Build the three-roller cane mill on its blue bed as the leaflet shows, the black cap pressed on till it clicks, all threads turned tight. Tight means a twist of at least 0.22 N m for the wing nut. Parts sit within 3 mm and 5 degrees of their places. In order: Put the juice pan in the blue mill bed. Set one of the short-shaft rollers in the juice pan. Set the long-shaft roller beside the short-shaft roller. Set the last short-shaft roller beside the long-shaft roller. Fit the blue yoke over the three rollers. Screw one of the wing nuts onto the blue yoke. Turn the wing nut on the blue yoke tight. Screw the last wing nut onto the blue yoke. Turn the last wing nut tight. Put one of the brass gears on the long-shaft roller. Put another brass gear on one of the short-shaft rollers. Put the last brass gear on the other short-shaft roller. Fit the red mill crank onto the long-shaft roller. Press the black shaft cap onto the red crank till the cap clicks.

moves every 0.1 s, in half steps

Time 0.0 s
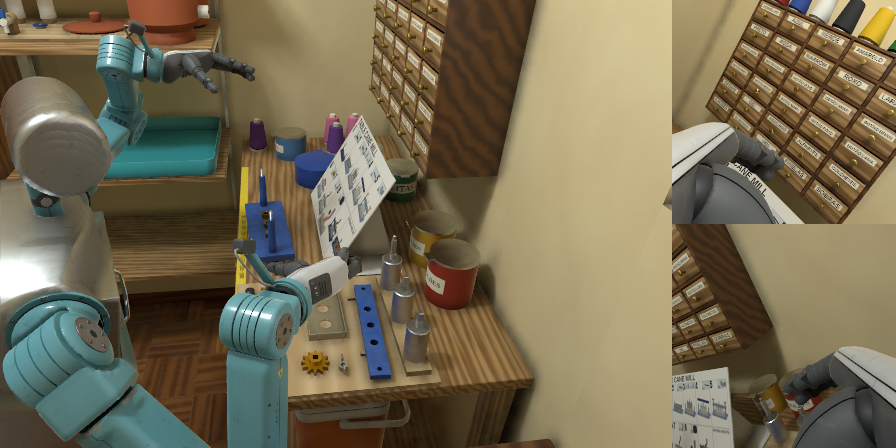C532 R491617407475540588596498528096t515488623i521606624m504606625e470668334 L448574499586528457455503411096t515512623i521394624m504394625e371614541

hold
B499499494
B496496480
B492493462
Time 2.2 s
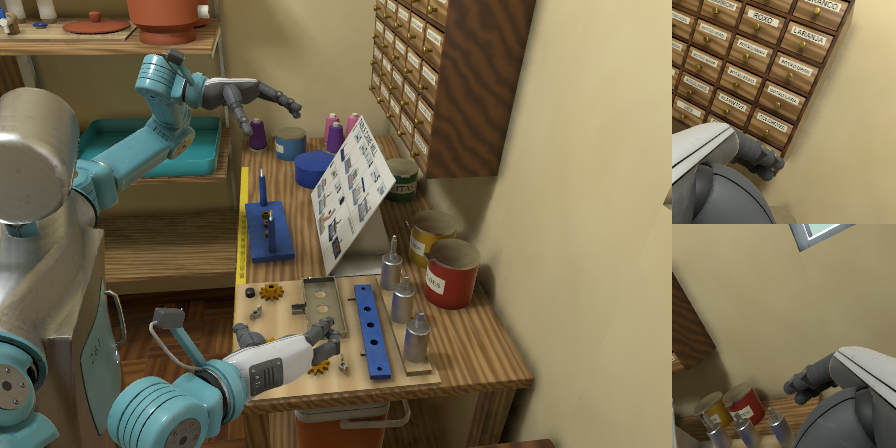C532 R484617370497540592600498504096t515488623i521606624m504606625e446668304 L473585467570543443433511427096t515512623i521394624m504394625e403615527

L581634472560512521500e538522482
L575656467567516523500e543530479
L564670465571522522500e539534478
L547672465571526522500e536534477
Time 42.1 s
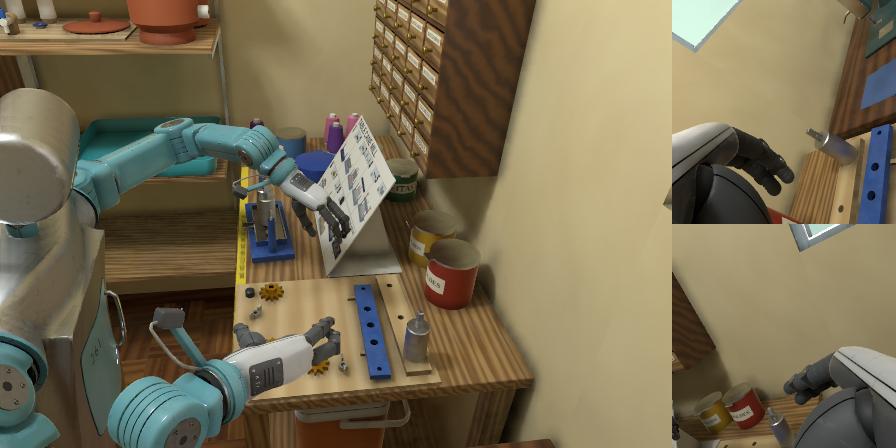C532 R484617370497540592600498504096t515488623i521606624m504606625e447668304 L498641462535593502424528558061t515491625i524415626m506415626e408618525

L579500411503502501500
L582502414508500504500
L585508415513500506500
L588512419518498509500
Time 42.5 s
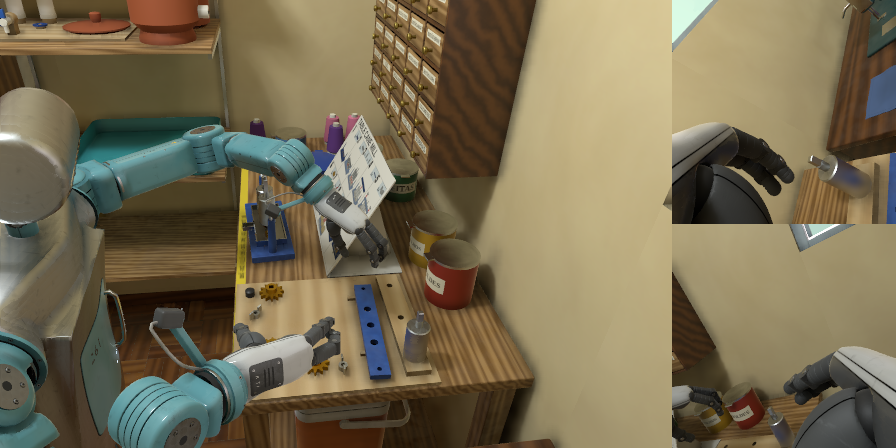C532 R484617370497540592600498504096t515488623i521606624m504606625e446668304 L515642445531595508423521560061t515491625i524415626m506415626e429615509

L591518422522498509500
L591526426523498511500
L587536434521498512500
L576548446518498509500
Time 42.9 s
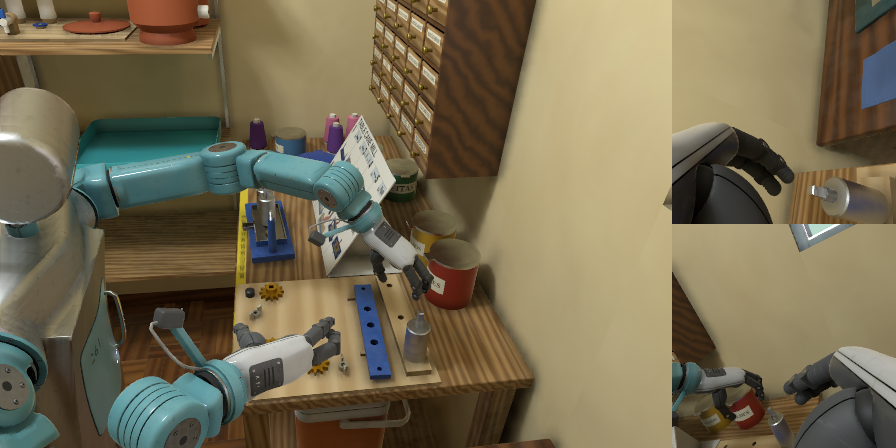C532 R484617370497540592600498504096t515488623i521606624m504606625e446668304 L533648430522595522421505561061t515491625i524415626m506415626e445613480

L566562458514498504500
L544568474509500501500
L522564490
L509540501
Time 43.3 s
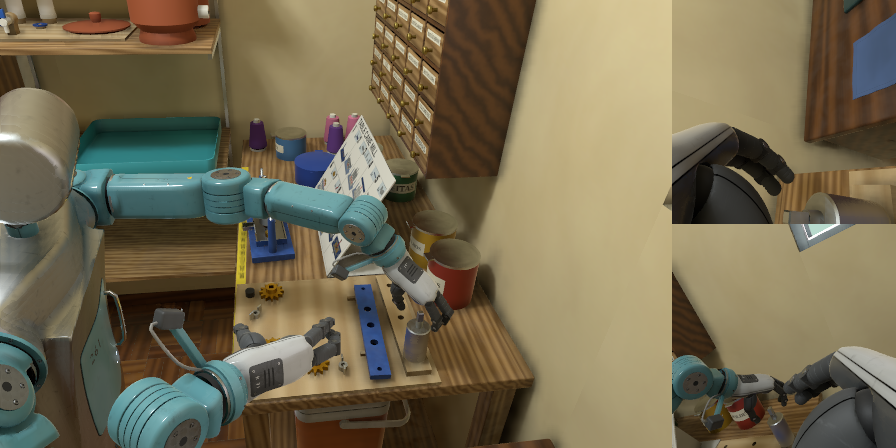C532 R484617370497540592600498504096t515488623i521606624m504606625e446668304 L541661426520594527420500561061t515491625i524415626m506415626e449618461

hold
L500502500502500499500
L500500500
hold
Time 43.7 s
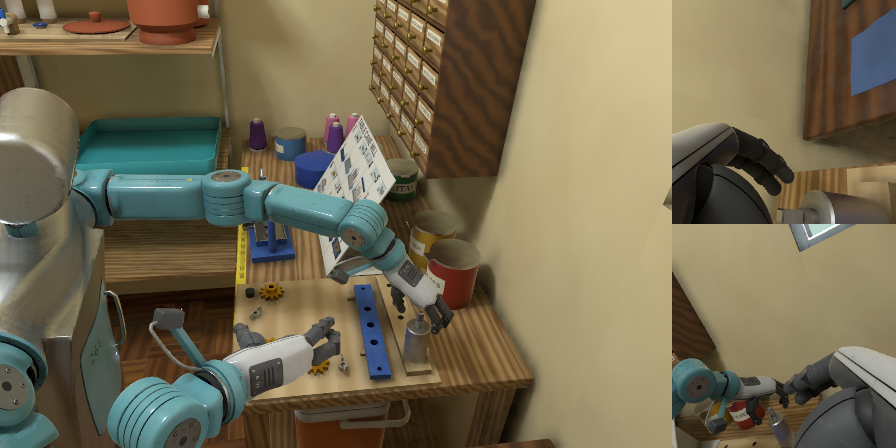C532 R484617370497540592600498504096t515488623i521606624m504606625e446668304 L541661426521594527420500561061t515491625i524415626m506415626e449619460

hold
L503518501t500496500i500503500m500503500
L503534501t500493500
L503546501t500499500i500502500
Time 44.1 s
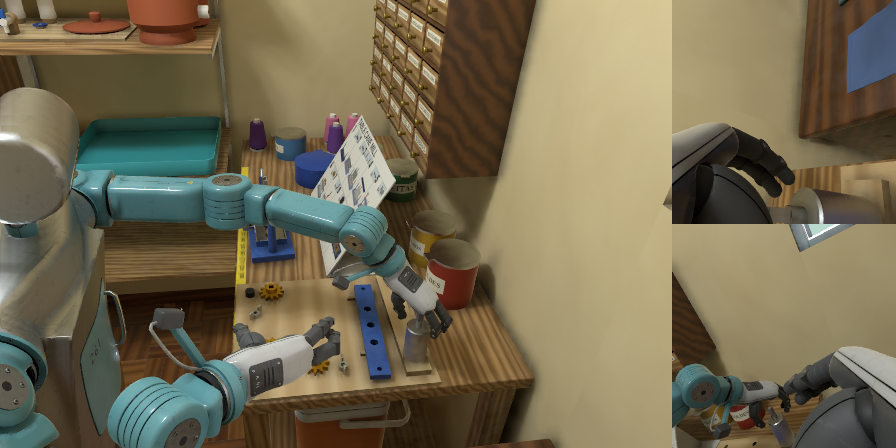C532 R484617370497540592600498504096t515488623i521606624m504606625e446668304 L542666426521594527420500561054t515487625i524418626m506418626e449621460

L501544502t500498500i500502500m500503500
L501536502t501488498i499508499m500508498e500512500
L500524500t500496500i500505500m500505500
Lt500496500i500505500m500505500
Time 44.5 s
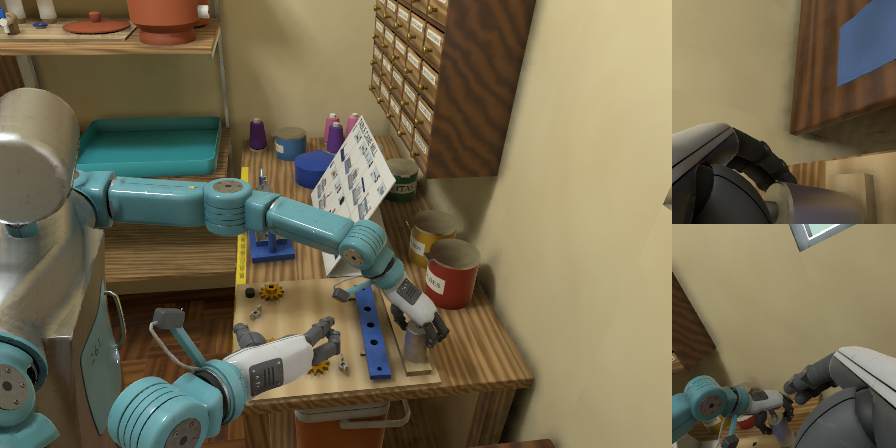C532 R484617370497540592600498504096t515488623i521606624m504606625e447668304 L542672426521594527420500561044t515482624i524423625m506424625e449624460

L499504498498500501500t500502500i500504500m500504501
Li500505500m500505500
Lt500498500i500501500m500501500
Lt501485498i499506499m500506498
Lt502474494i499511497m500511496
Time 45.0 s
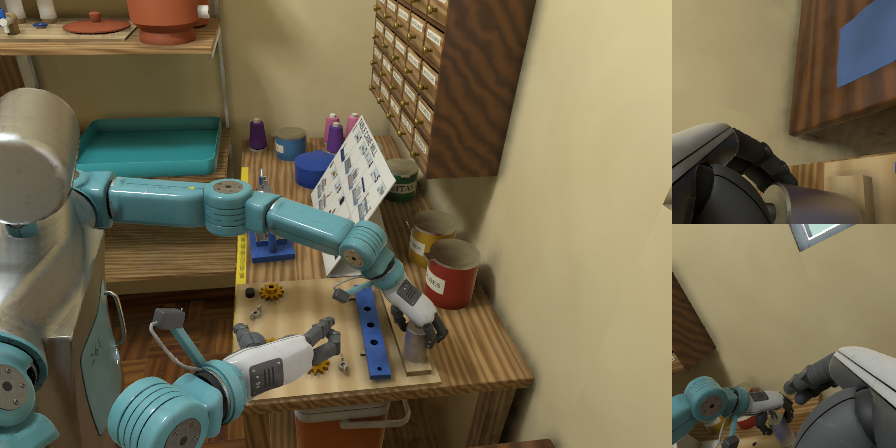C532 R484617370497540592600498504096t515488623i521606624m504606625e447668304 L542673426521594527420500561040t515481624i524426625m506426625e449624460

Lt502469491i499515496m500515495
L500490500
L500470500t502470491i498516497m499516495
L499442504
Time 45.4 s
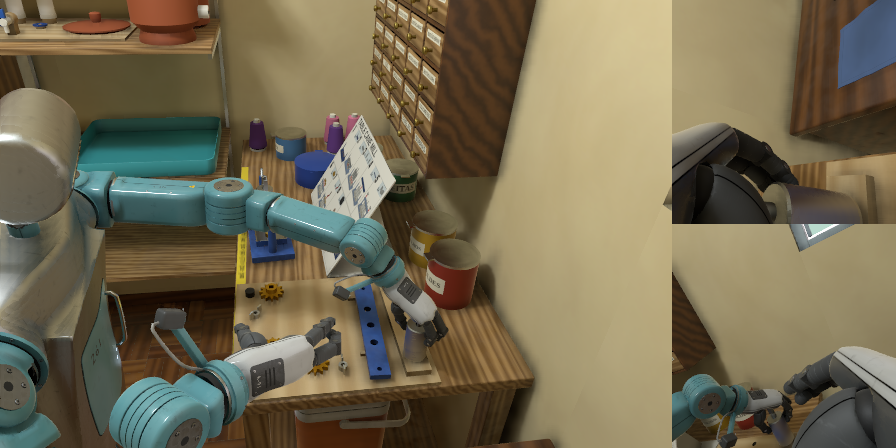C532 R484617370497540592600498504096t515488623i521606624m504606625e447668304 L542670426520594527420500560038t516480624i524427625m506427625e449624460

L496418514499498498500t502471492
L490408533500496500500t501473492i498515496m500514495
L482412559500494500500t501475494i499514497m500513496
L473422581500494500500t500477494i499512497m500512496e486460587
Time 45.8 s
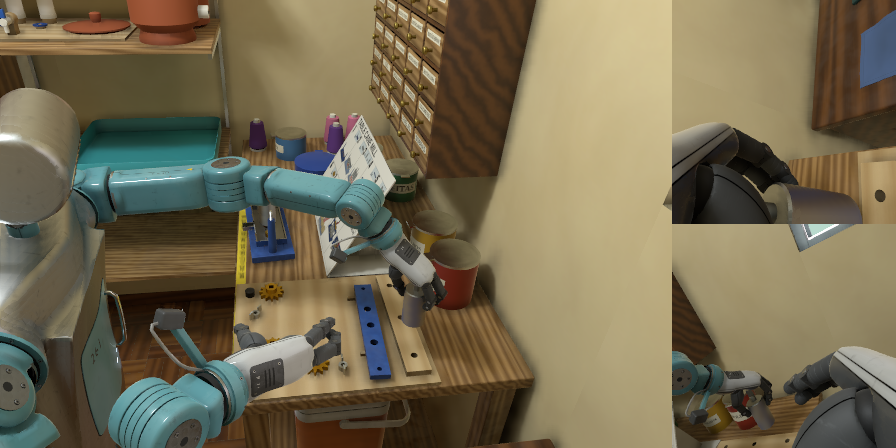C532 R484617370497540592600498504096t515488623i521606624m504606625e447668304 L540655433520594527419500559038t516480624i524427625m506427625e448616468

L467434594500494500500t500479495i499511498m500511497e477466597
L460444599500494500500t500480495m500510497e467472600
L454454601500492500500i499510498e462480598
L451462602500492500500t500481496e458486593
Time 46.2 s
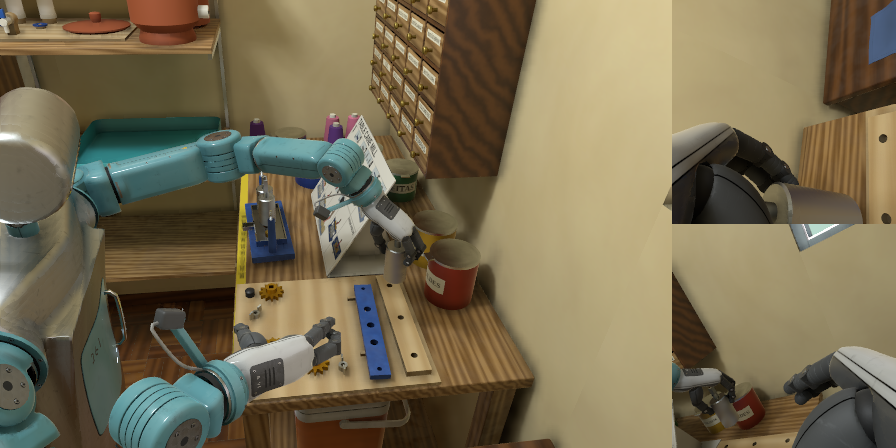C532 R484617370497540592600498504096t515488623i521606624m504606625e446668304 L531643455519594529416500554039t516481624i524427626m506427626e442610488

L446466601500492500500t500480496e452488589
L444472600499492503500t500479495i498511497e443492585
L439476598499490503500e437494581
L434480597500490500500e432498579
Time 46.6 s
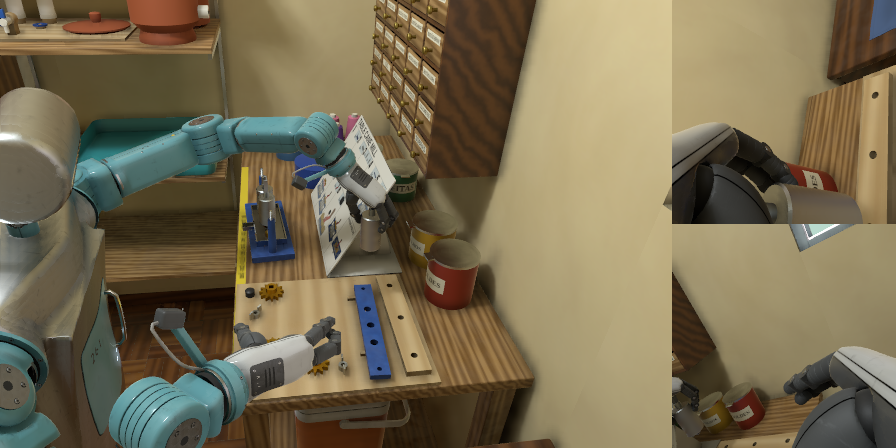C532 R484617370497540592600498504096t515488623i521606624m504606625e446668304 L520639473517594529413500549039t516481624i524427625m506427625e430609506

L431484594500492500500t500477494m500511496e428504574
L430490592501492502500t500476494i499512498m500512496e426506566
L427492589501492502500t500475494e420508562
L422496586500490500500i499513497e414510557
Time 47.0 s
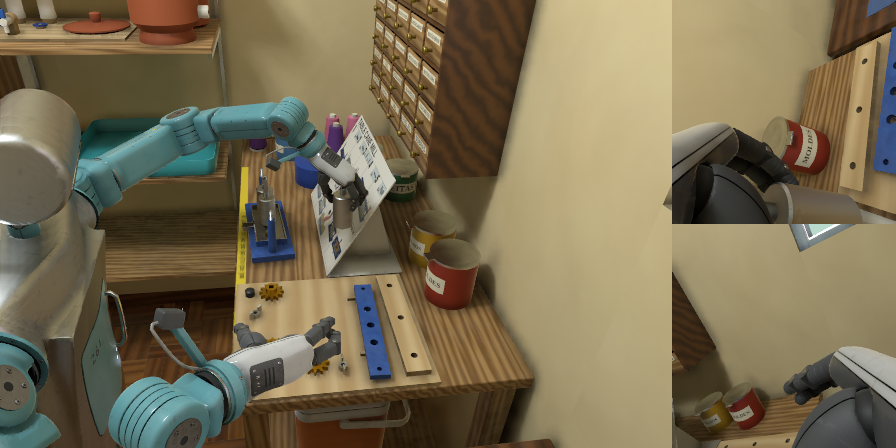C532 R484617370497540592600498504096t515488623i521606624m504606625e447668304 L503638495515594530410501544039t516481624i524427625m507427625e415610520

L419498583500490500500e413508549
L416502582501492502500
L415510578499492503500t500477494i498511497
L414518574499492503500
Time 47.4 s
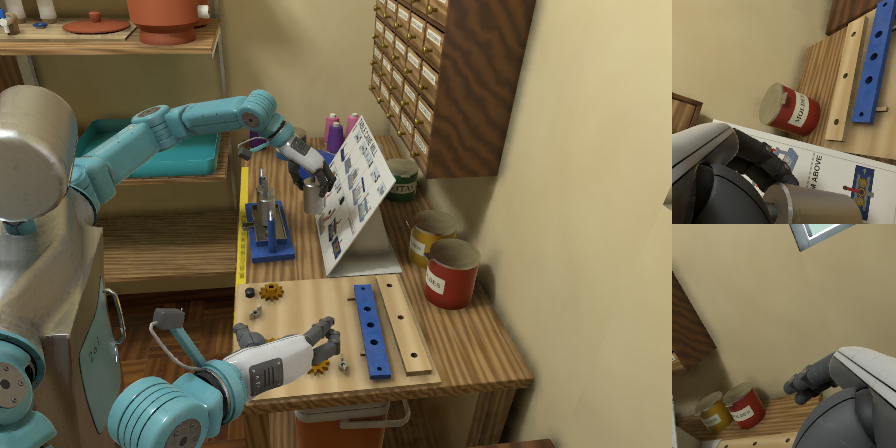C532 R484617370497540592600498504096t515488623i521606624m504606625e445668305 L488639509514594531408501539039t516481624i524427625m507427625e395613530

L412522569500492500500
L410528563500492500500
L410538559500494500500
L418550552501494502500t501476494i499512498
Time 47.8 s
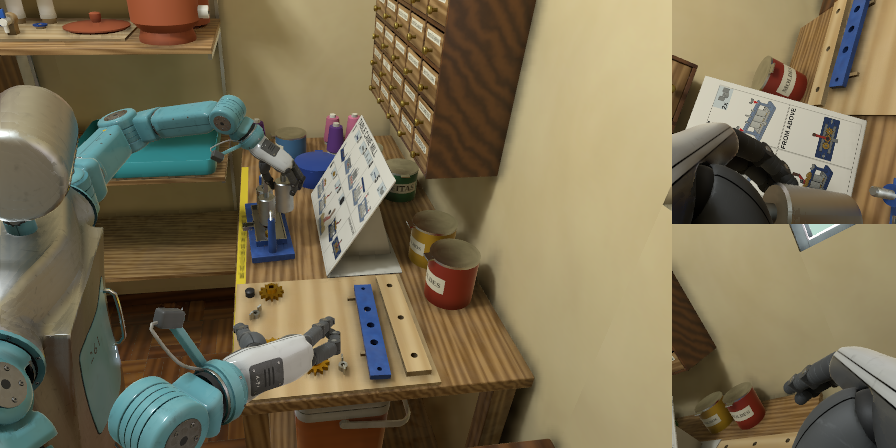C532 R484617370497540592600498504096t515488623i521606624m504606625e446668305 L467648524512594532406501533039t516481624i524427625m507427625e373617533

L430564541501494502500
L450568526e439514494
L472564512e465512495
L490546501500498500500e487506498
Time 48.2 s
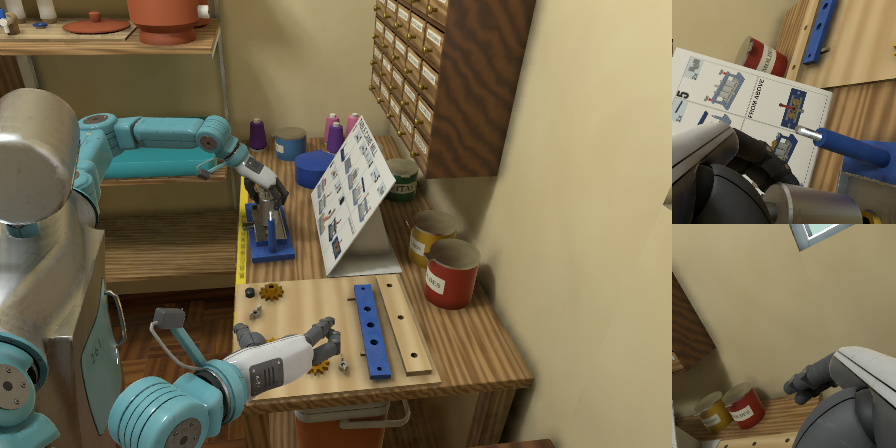C532 R484617370497540592600498504096t515488623i521606624m504606625e447668304 L458662529511594532405500531039t516481624i525427625m507427625e360620532

L497518499500498500500t500477494i498511497m499511496e497500499
Le500500500
Lt500478495m499511497
hold
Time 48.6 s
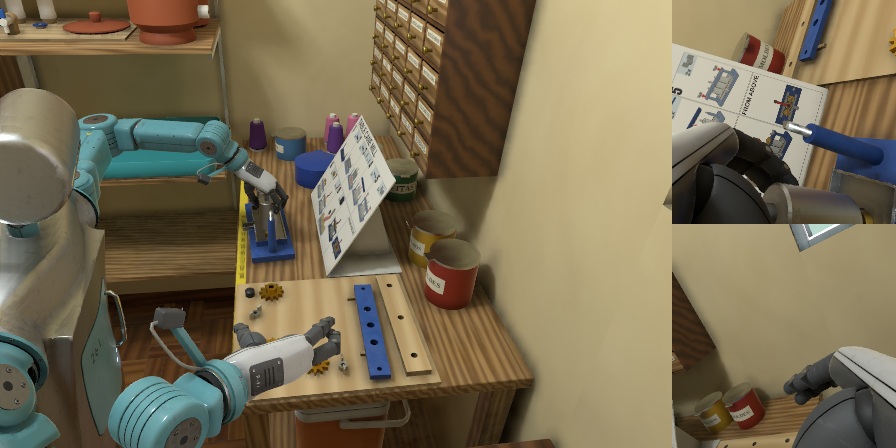C532 R484617370497540592600498504096t515488623i521606624m504606625e447668304 L458664529510594532405500531039t516481625i524427625m506427625e359620532

Lt501477494
hold
hold
L499494498
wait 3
L498498501501500497500
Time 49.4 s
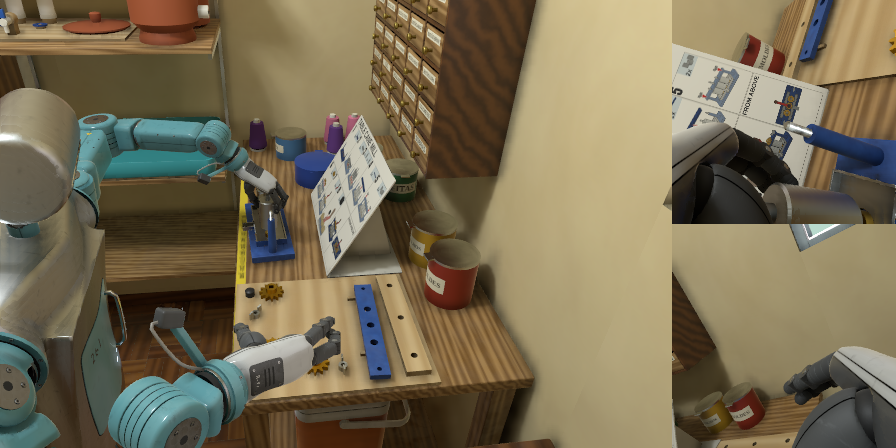C532 R484617370497540592600498504096t515488623i521606624m504606625e447668304 L458664529510594532405500531039t516481624i524427625m506427626e359620532

L498500501
L497506499
L499512498
L499518498
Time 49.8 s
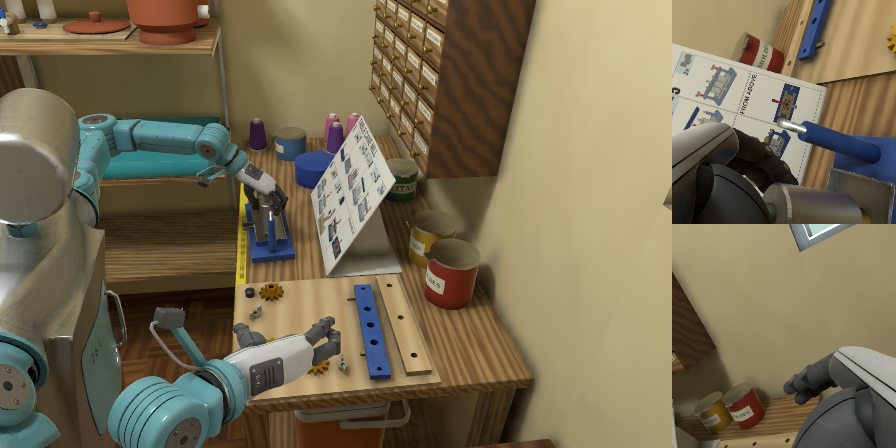C532 R484617370497540592600498504096t515488623i521606624m504606625e447668304 L458666529511594532405501531039t516481624i524427625m506427626e359620532

L499514498
L499506498
hold
L499496498
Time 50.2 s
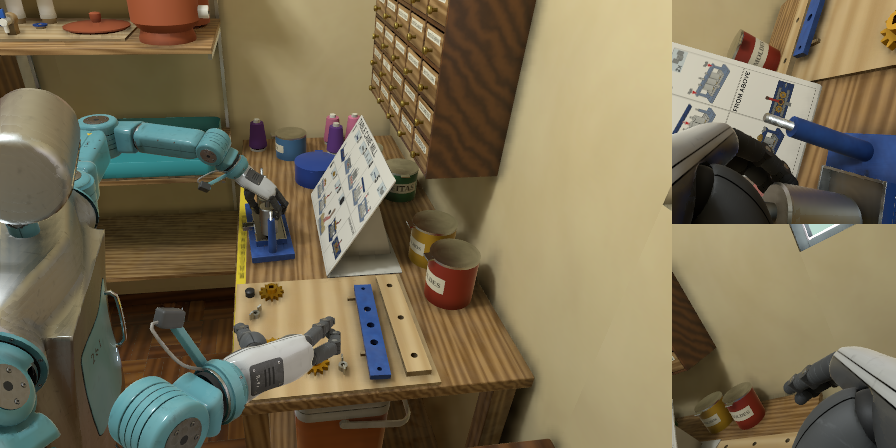C532 R484617370497540592600498504096t515488623i521606624m504606625e447668304 L458669529511594532405501530039t516481624i524427625m506427626e359620532

hold
hold
L500500500t500488498i499506499m500506498
Lt501500500i500501500m500501500
Lt500501500i500499500m500499500
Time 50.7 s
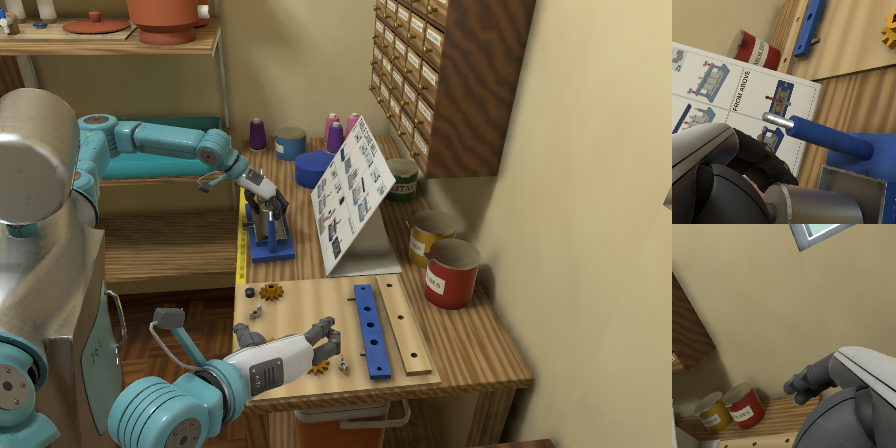C532 R484617370497540592600498504096t515488623i521606624m504606625e447668304 L458669529512594532405501531041t516482625i524426625m506426626e359620532

Lt500501500i500498500m500498500
Lt500501500i500498500m500498500
L497500499t500502500i500497500m500497500
Lt500505500i500495500m500495500
Lt499503500i500497500
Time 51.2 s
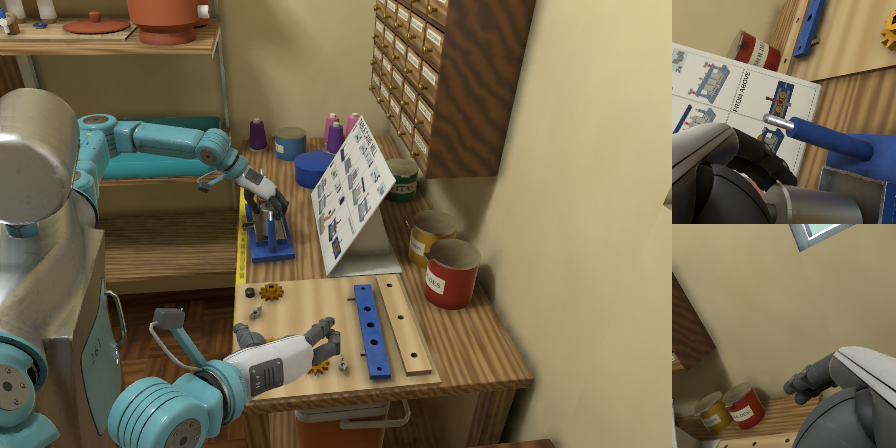C532 R484617370497540592600498504096t515488623i521606624m504606625e447668304 L458668529512594532405501531048t516485625i524422625m506422626e359620532

L500500500i500498500m500498499
hold
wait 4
L500502500
hold
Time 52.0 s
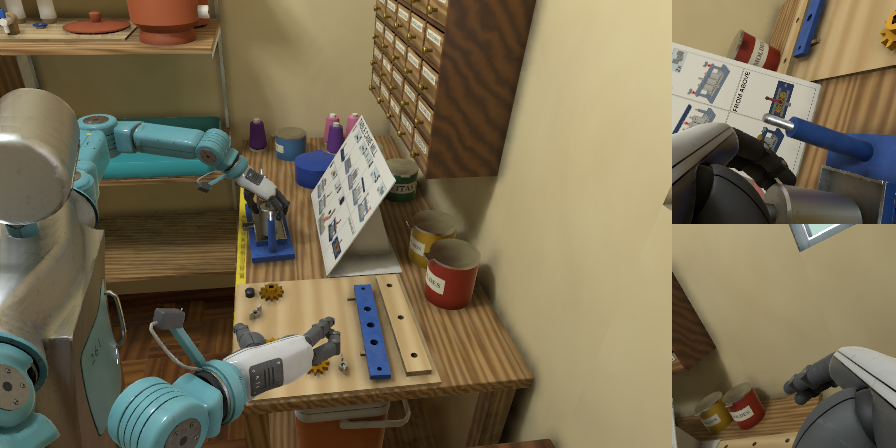C532 R484617370497540592600498504096t515488623i521606624m504606625e447668304 L458669529511594532405501531051t515487625i524420625m506420625e359620532

hold
hold
L500474500t500501500i500498500m500499500
L502446499500498500500
L506418492495496498500m500499500
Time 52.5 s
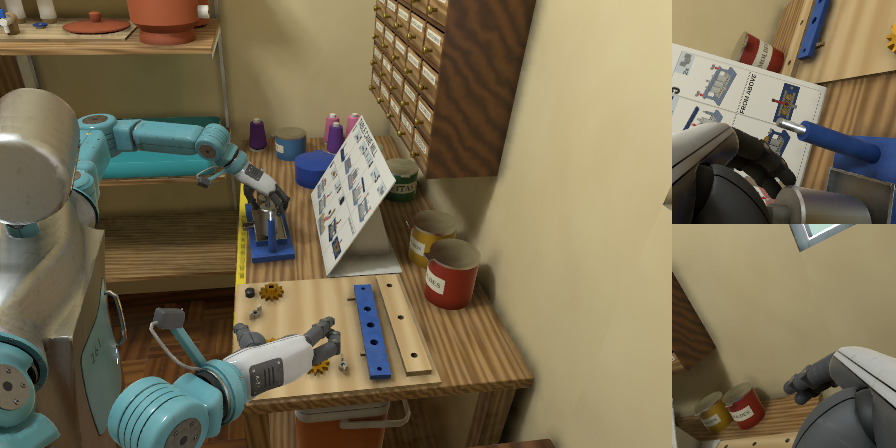C532 R484617370497540592600498504096t515488623i521606624m504606625e447668304 L458665529511594532405501530052t515487625i524419625m506420625e359620532

L513404483490494495500
L526404466487494492500
L537418449485494488500
L548440432485496482500
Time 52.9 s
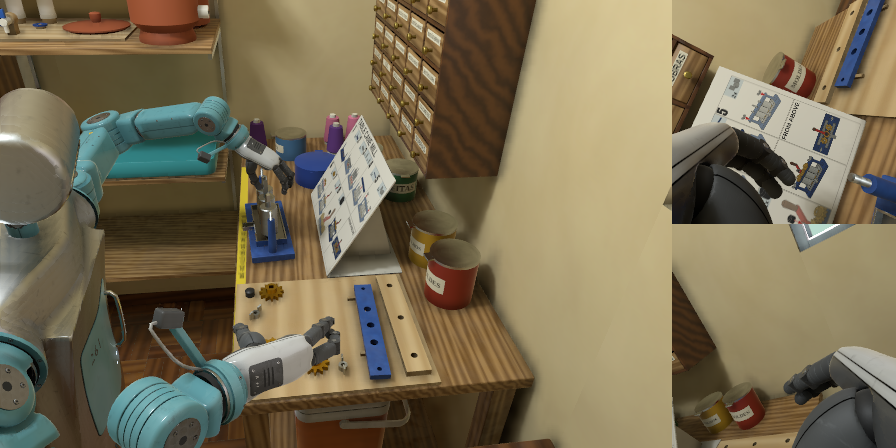C532 R484617370497540592600498504096t515488623i521606624m504606625e447668304 L463645522516596525404509526054t515487625i524419625m506419625e365618533

L555460421484494478500e546492505
L562482415482494479500e550490504
L563498413483494481500
L563514413486494484500
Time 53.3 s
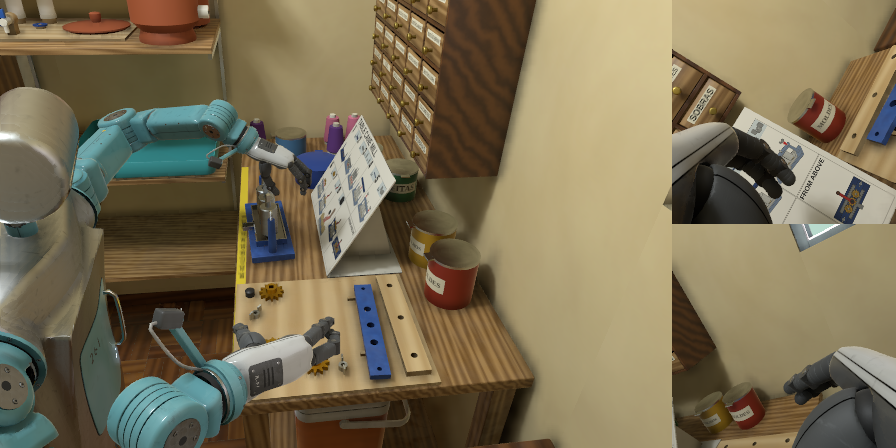C532 R484617370497540592600498504096t515488623i521606624m504606625e446668305 L474640508527595516405524520054t515487625i524419625m506419625e375617533

L562522411487492488500
L563528413487490492500
L563532413487490494500
L562538417489492498500e594508472
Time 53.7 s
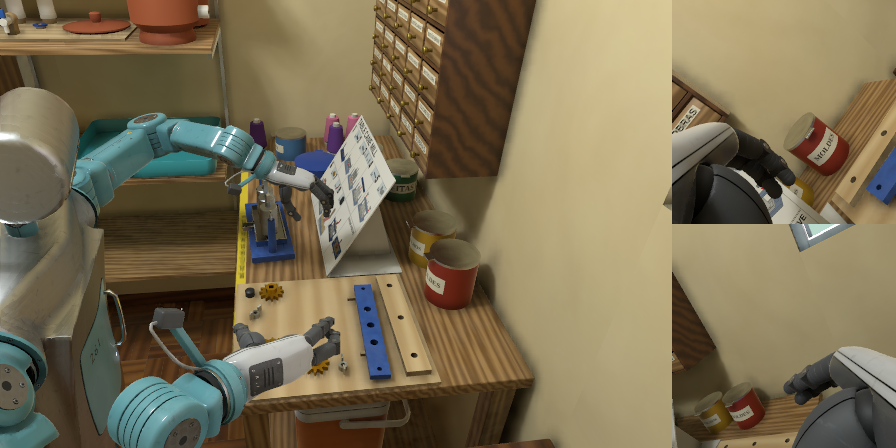C532 R484617370497540592600498504096t515488623i521606624m504606625e446668304 L489645487534594509406533511054t515487625i524419625m506419625e393619531

L562540417490492501500
L562542417493490509500
L562546417493490517500
L563550419493490523500
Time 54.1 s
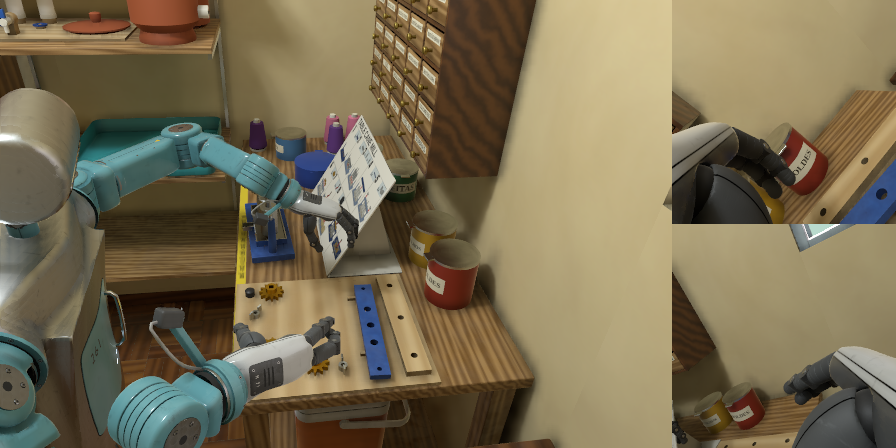C532 R484617370497540592600498504096t515488623i521606624m504606625e447668304 L501653472529595505404529503054t515487625i524419625m506419625e415621521

L562552421495490527500
L560554422495490529500e589502410
L558556425495492529500
L553556433495494523500
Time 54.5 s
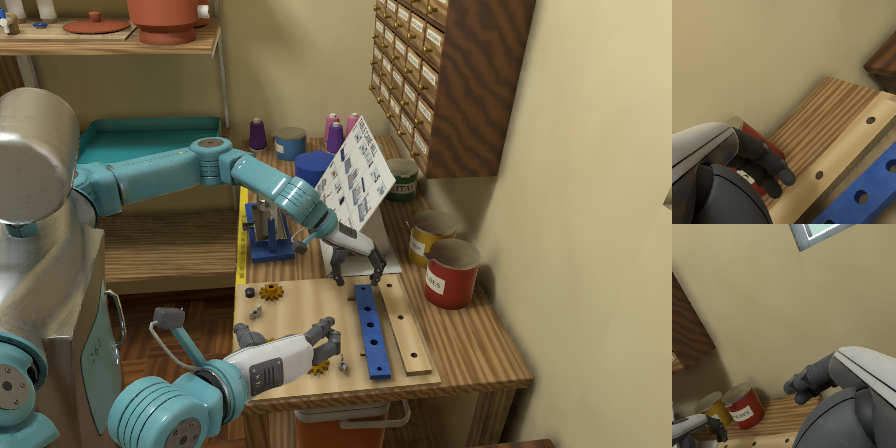C532 R484617370497540592600498504096t515488623i521606624m504606625e446668304 L515665454507600502400507495054t515487625i524419625m506419625e434622503

L544556444496494514500
L528546465498496505500
L513536483
L505520496
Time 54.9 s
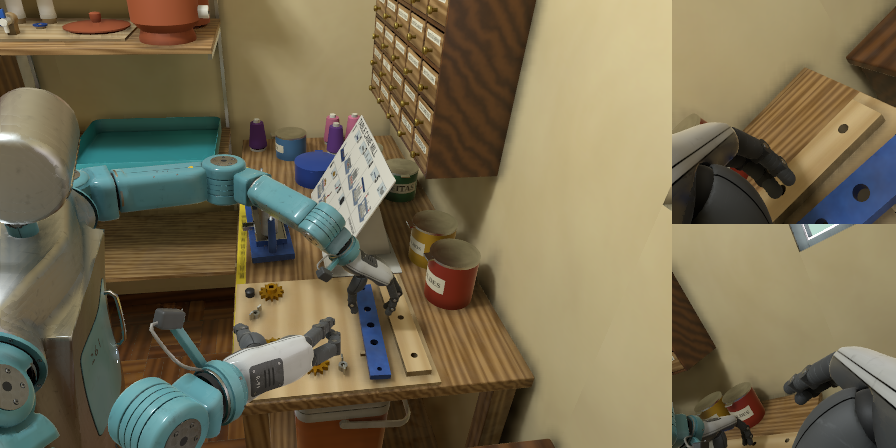C532 R484617370497540592600498504096t515488623i521606624m504606625e446668304 L521675446500600500400500492054t515487625i524419625m506419625e441626492

hold
hold
L499500503
hold
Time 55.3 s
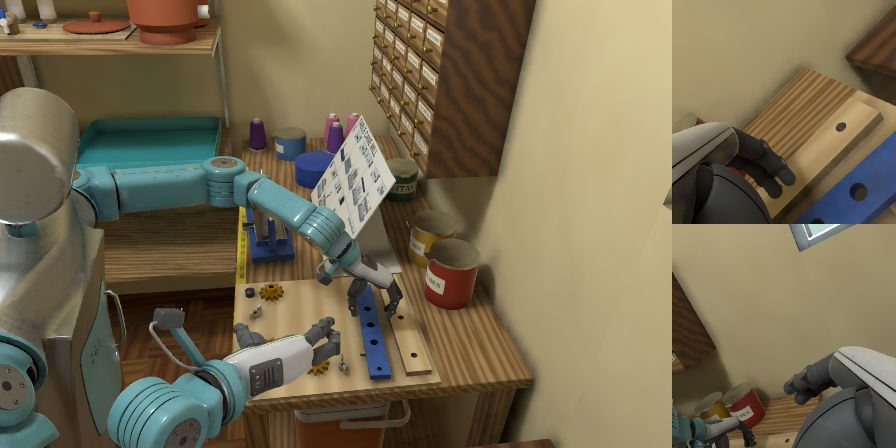C532 R484617370497540592600498504096t515488623i521606624m504606625e446668304 L521676446500600500400500492054t515487625i524419625m506419625e441627492

L500508500t500498500i500501500
L500522500t500492499i499504500m500503500
L500536500t500498500i500501500m500501500
L501540502500498500500t500492499i500504500m500504500
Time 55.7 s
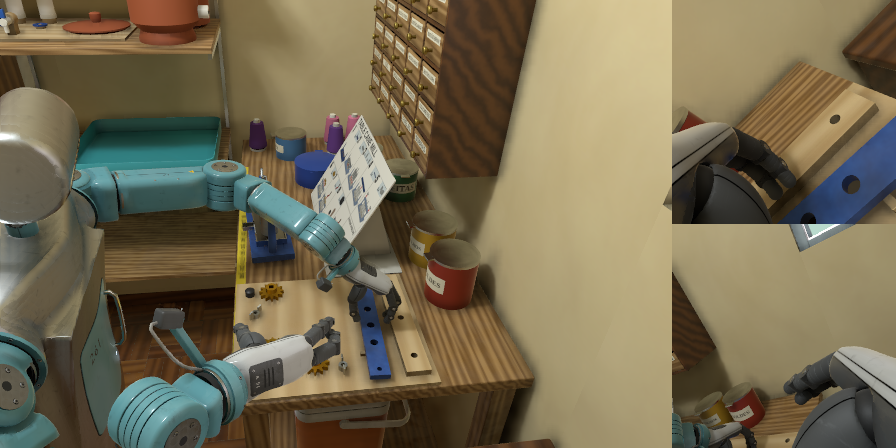C532 R484617370497540592600498504096t515488623i521606624m504606625e446668304 L521681446500600500400500492047t515483624i524421625m506421625e440629492

L501536502t500499500i500502500m500502500
L500526500t500494500i500508500m500507500e499506498
L500516500t500497500i500510500m500510500
Li500505500m500505500
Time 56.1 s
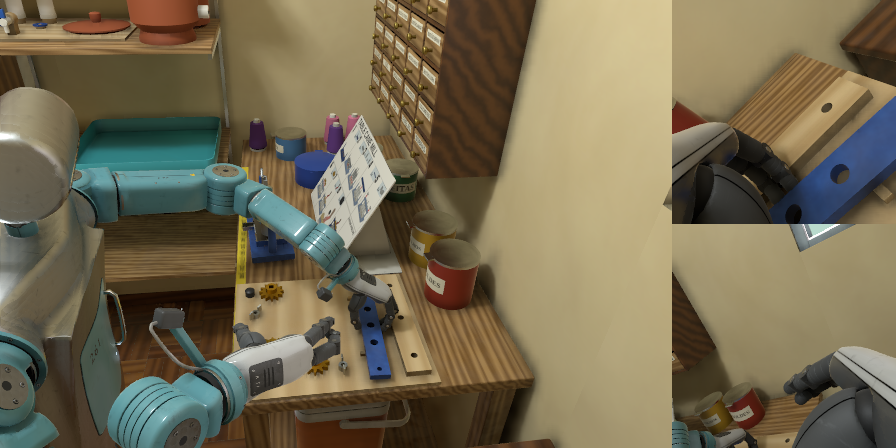C532 R484617370497540592600498504096t515488623i521606624m504606625e446668304 L521686446500600500400500491037t515480624i524428626m506428626e440631491

Li500501500m500501500
Lt501486497i499506498m500505498
Lt502474493i498512497m500511496
Lt503469490i498515496m500514495
Lt503471491
L500498500t503470490i499516496m499515495
L500480500
L498458501
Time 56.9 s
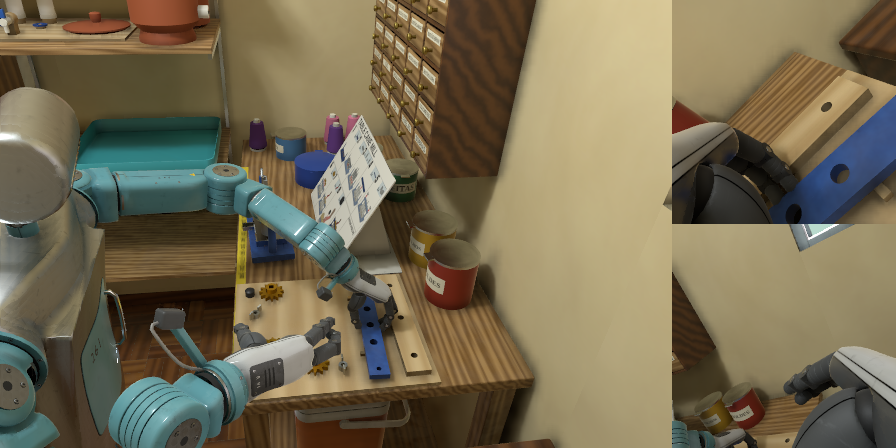C532 R484617370497540592600498504096t515488623i521606624m504606625e446668305 L521685446500600500400500491034t515477624i524428625m506428625e440631491

L489426506
L475402513
L456398526500498500500t503471491m499514495
L441406537e467452558
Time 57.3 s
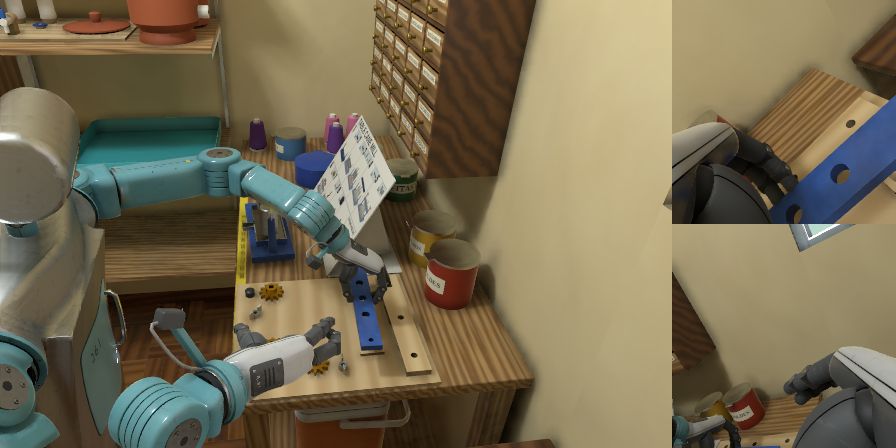C532 R484617370497540592600498504096t515488623i521606624m504606625e446668304 L514667450500600500400500490034t515477624i524428625m506428625e438624497

L430418550500496500500t502472491i498515496e455458566
L425426558t502473492i498514497m500513496e446464570
L422434563501496502500t502474492e441472567
L422440569e434474565
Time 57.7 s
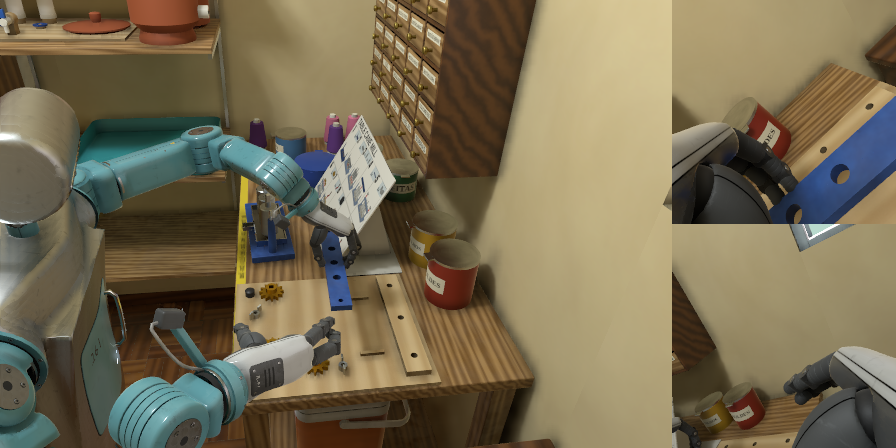C532 R484617370497540592600498504096t515488623i521606624m504606625e446668305 L501655460501600500401501488034t515477624i524428625m506428625e427617511

L426446572499496503500t502475493m499512496e427478564
L428450578498496501500e421484559
L429454582500496500500t502476493i498513497e417490554
L430456586500496500500m500511496e410490550
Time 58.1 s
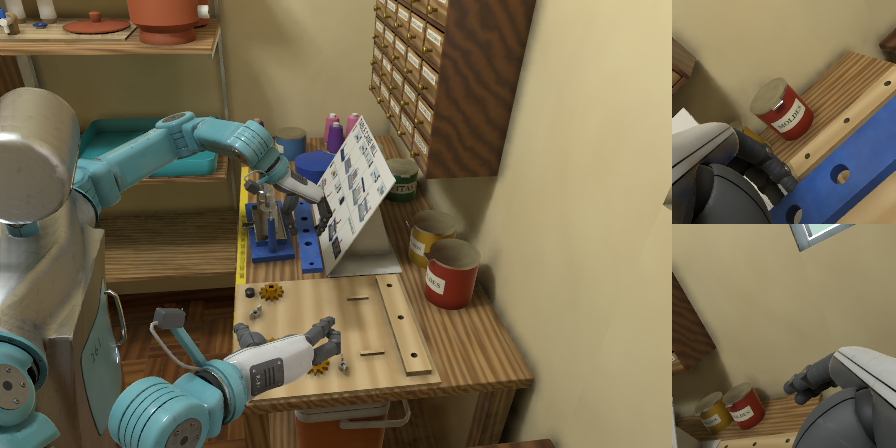C532 R484617370497540592600498504096t515488623i521606624m504606625e446668305 L484645477501600500401501486034t515478624i524428626m506428625e411614523

L434460591501496502500t502477493i499512497e406492545
L437462594501496502500t502476493e409496536
L442466596e411500529
L445470597500496500500
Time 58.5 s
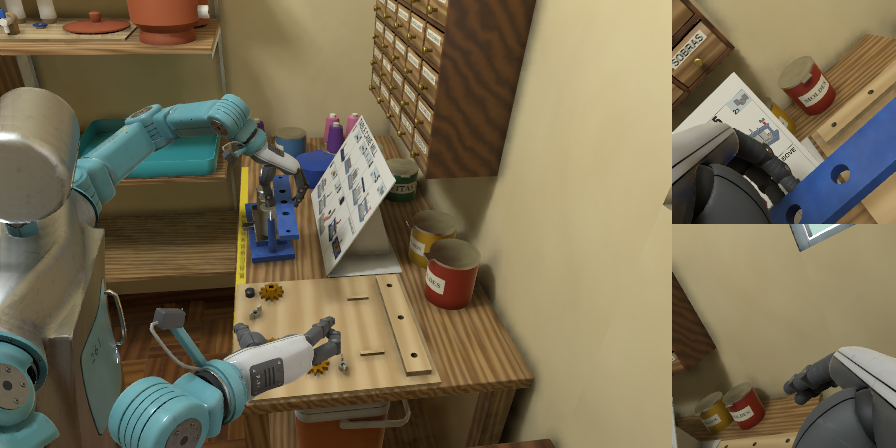C532 R484617370497540592600498504096t515488623i521606624m504606625e446668305 L472639494500600500401500484034t515478624i524428626m506428625e391613531

L448474601
L453476603500496500500
L458482606501496502500
L463486608501496502500
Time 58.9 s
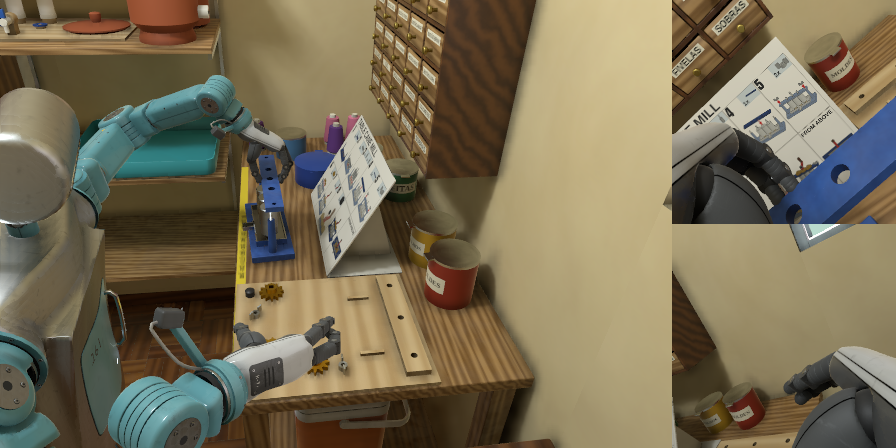C532 R484617370497540592600498504096t515488623i521606624m504606625e447668304 L461636518500600500402500481034t515478624i524428626m506428625e375615533

L469492610500496500500
L472500607
L479512592500498500500
L489522572
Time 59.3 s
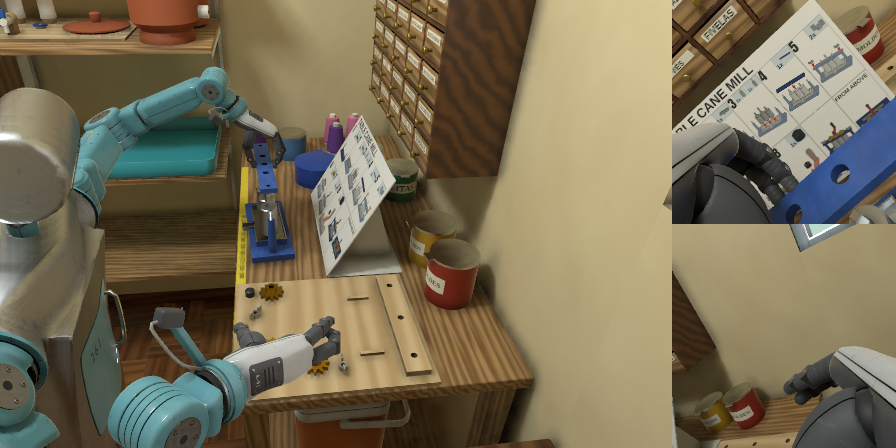C532 R484617370497540592600498504096t515488623i521606624m504606625e447668304 L456637537500600499402500479034t515478624i524428626m506428625e366617533

L495530542
L498532518
L499520503502498499500
hold
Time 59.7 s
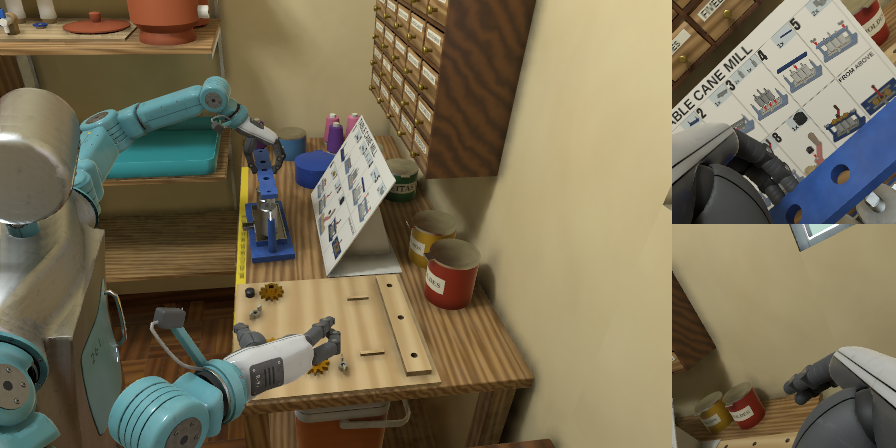C532 R484617370497540592600498504096t515488623i521606624m504606625e447668304 L455644543500600500402500478034t515478624i524428626m506428625e363618533

hold
hold
hold
hold
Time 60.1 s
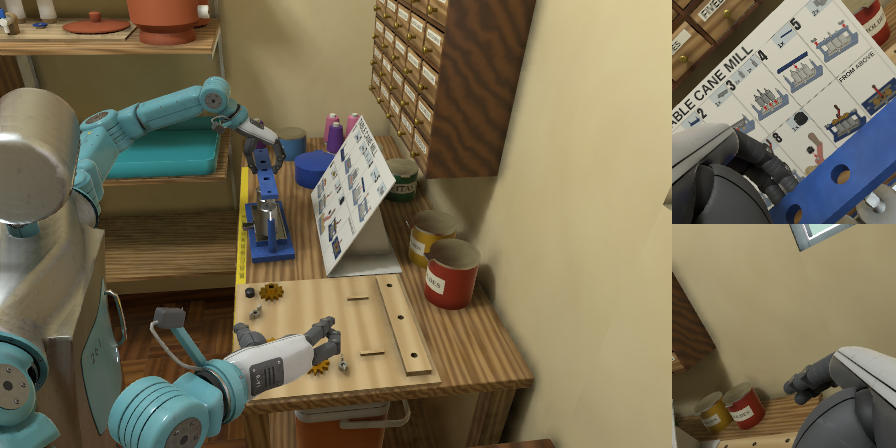C532 R484617370497540592600498504096t515488623i521606624m504606625e447668304 L455644543500600500402500478034t515478624i524428626m506428625e363618533

L499492496
hold
L499492498
hold
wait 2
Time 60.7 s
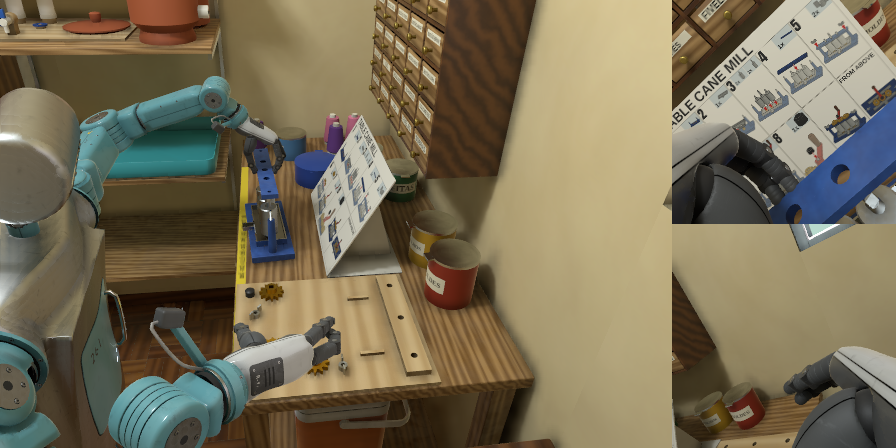C532 R484617370497540592600498504096t515488623i521606624m504606625e447668304 L455643543500600500402500478034t515478624i524428626m506428625e363618533

L499496498
hold
L499498498
L499502498
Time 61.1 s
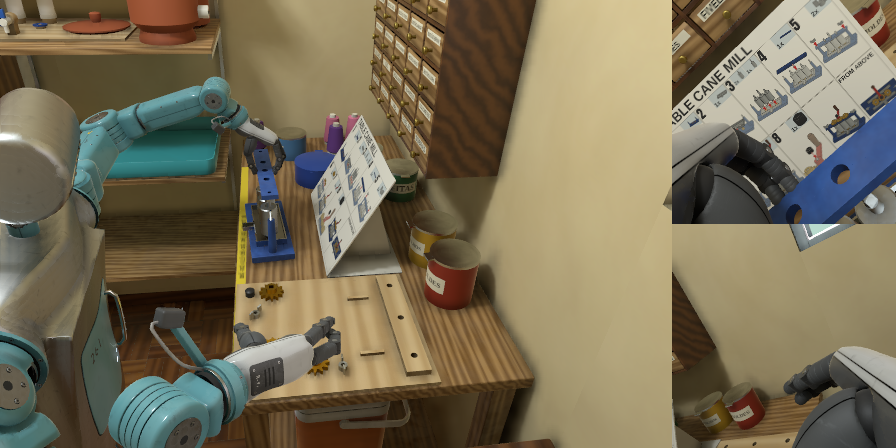C532 R484617370497540592600498504096t515488623i521606624m504606625e447668304 L455644542500600500402500478034t515478624i524428626m506428625e363618533

L499510498
L499518498
L500522500
L500524500
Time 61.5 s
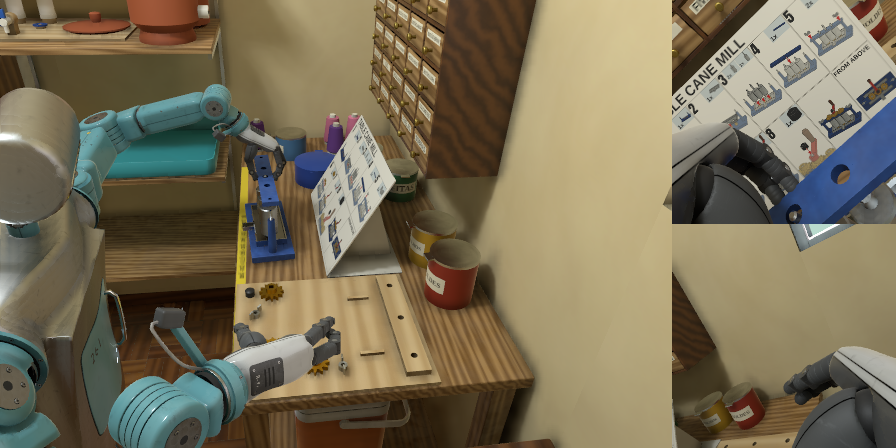C532 R484617370497540592600498504096t515488623i521606624m504606625e447668304 L455649542500600500402500478034t515478624i524428626m506428625e362618533

L497524499
L497524499499500498500
L499524498
L500524500
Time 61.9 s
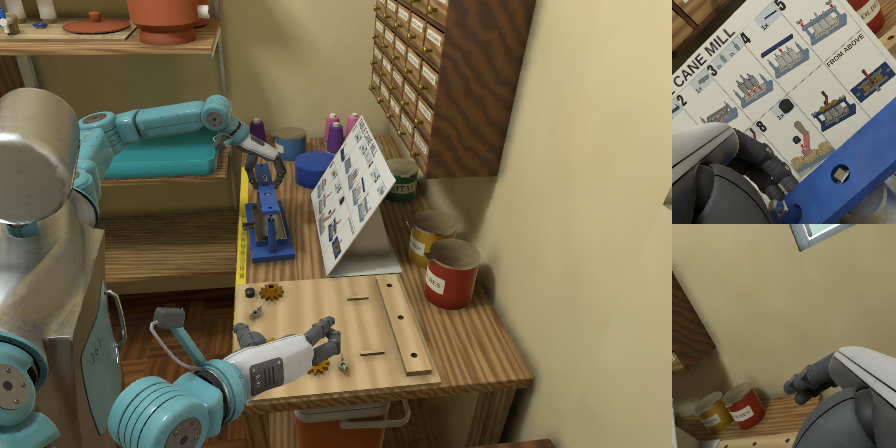C532 R484617370497540592600498504096t515488623i521606624m504606625e447668304 L455655542501600499402501478034t515478624i524428626m506428625e360619532

L500522500
L499520498
L499514498
L499506498
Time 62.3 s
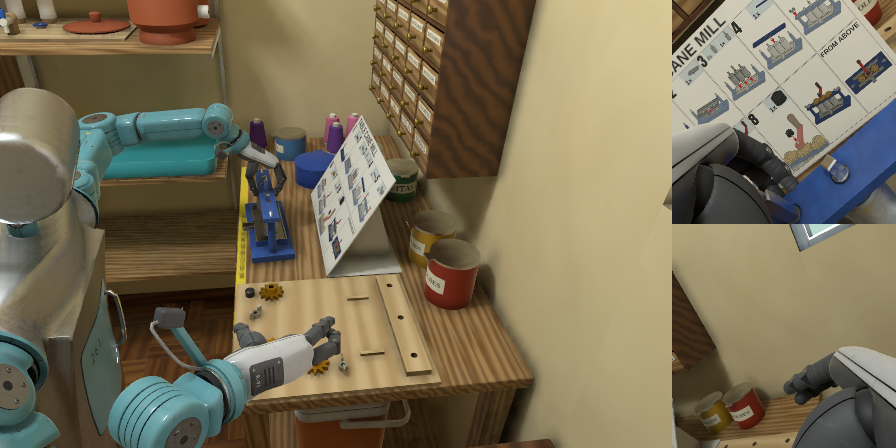C532 R484617370497540592600498504096t515488623i521606624m504606625e447668304 L455660542501600499402501478034t515478624i524428626m506428625e360619532

L499498498
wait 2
L499500498t502488498i499507499m500506498
Lt500501500i500501500m500501500
Li500499500m500499500
Lt500501500i500498500m500498500
Lt500501500i500498500m500498500
Lt500502500i500497500m500497500
